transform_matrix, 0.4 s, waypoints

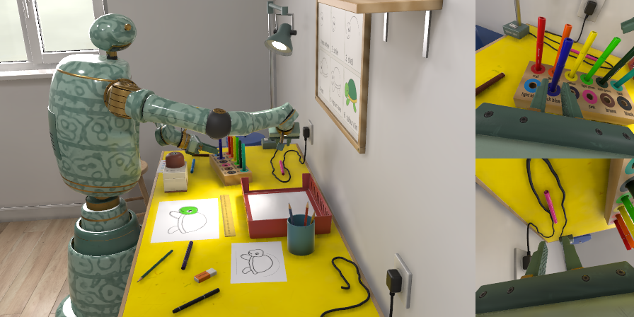R 668 -225 141, 28 65 -71, -92 40 0, 27. L 465 -12 83, 90 -12 -42, -13 -99 0, 23. Base. Camera -195 -1879 769, 35 87 -35, 92 -39 -4
right matrix: -0.286 -0.915 0.284 0.668 -0.649 0.403 0.645 -0.225 -0.705 0.000 -0.709 0.141; gripper: 0.027
left matrix: 0.418 -0.129 0.899 0.465 -0.057 -0.992 -0.115 -0.012 0.907 -0.003 -0.422 0.083; gripper: 0.023
base: 0.000 0.000 0.000

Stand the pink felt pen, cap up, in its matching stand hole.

right matrix: -0.285 -0.915 0.284 0.668 -0.650 0.402 0.645 -0.225 -0.705 -0.001 -0.709 0.065
left matrix: 0.547 -0.141 0.825 0.451 -0.085 -0.990 -0.113 0.068 0.833 -0.008 -0.553 0.134
